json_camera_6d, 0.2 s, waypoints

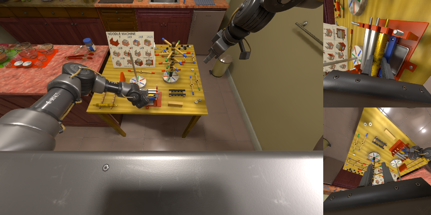R 221 -230 505, -18 16 97, -71 66 -24, 26. L -115 -92 834, 2 -25 97, -2 97 25, 23. Base. Head 0 60. Camera 753, 0 -50 -87
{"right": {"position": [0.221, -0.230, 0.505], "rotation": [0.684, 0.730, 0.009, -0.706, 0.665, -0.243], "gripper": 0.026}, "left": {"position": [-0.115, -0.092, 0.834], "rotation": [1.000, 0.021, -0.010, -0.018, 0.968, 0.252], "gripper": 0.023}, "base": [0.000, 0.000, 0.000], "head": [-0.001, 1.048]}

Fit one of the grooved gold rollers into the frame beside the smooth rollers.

{"right": {"position": [0.221, -0.231, 0.505], "rotation": [0.684, 0.730, 0.010, -0.706, 0.665, -0.243], "gripper": 0.026}, "left": {"position": [-0.115, -0.092, 0.834], "rotation": [1.000, 0.022, -0.010, -0.018, 0.968, 0.249], "gripper": 0.038}, "base": [0.000, 0.000, 0.000], "head": [0.001, 1.048]}
